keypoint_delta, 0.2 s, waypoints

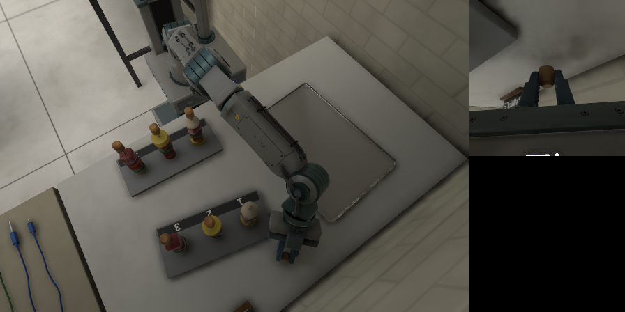R 117 673 22, -11 80 -59, 98 0 -19, 21. Base. Camera 712, -1 92 40, 100 1 0

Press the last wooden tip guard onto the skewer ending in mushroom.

R498454502522500495482500504 B500500500
